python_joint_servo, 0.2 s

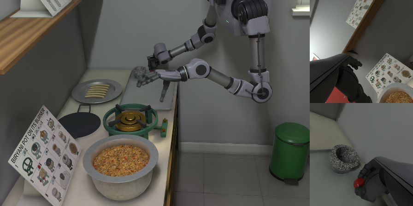R joints -4 28 64 -11 -53 86, 353 -605 45, 0 0 -100, 25 -97 0, 22, tips 15 29 124, 22 66 125, 5 66 125, -12 41 59, -27 37 54. L joints -10 15 132 0 -45 0, 497 322 400, 65 17 -74, -76 20 -62, 96, tips 15 12 123, 26 -105 124, 5 -106 125, -16 -106 122, -40 -102 103. Torso joints 587. Base. Camera 670 1632 1122, -12 -85 -51, -99 16 -4
right.servo_j([-0.068, 0.484, 1.119, -0.186, -0.918, 1.493])
right.gripper.move(0.022)
right.move_thumb(0.015, 0.029, 0.124)
right.move_index(0.022, 0.066, 0.125)
right.move_middle(0.005, 0.066, 0.125)
right.move_ring(-0.012, 0.041, 0.059)
right.move_little(-0.027, 0.037, 0.054)
left.servo_j([-0.176, 0.260, 2.301, -0.003, -0.779, 0.000])
left.gripper.move(0.096)
left.move_thumb(0.015, 0.012, 0.123)
left.move_index(0.026, -0.105, 0.124)
left.move_middle(0.005, -0.106, 0.125)
left.move_ring(-0.016, -0.106, 0.122)
left.move_little(-0.040, -0.102, 0.103)
torso.move(0.587)
base.move(0.000, 0.000, 0.000)

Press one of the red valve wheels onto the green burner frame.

right.servo_j([-0.158, 0.498, 1.266, -0.174, -0.992, 1.509])
right.gripper.move(0.007)
right.move_thumb(0.021, 0.069, 0.104)
right.move_index(0.020, 0.045, 0.117)
right.move_middle(0.005, 0.046, 0.115)
right.move_ring(-0.011, 0.041, 0.058)
right.move_little(-0.027, 0.038, 0.052)
left.servo_j([-0.175, 0.259, 2.301, -0.003, -0.780, -0.001])
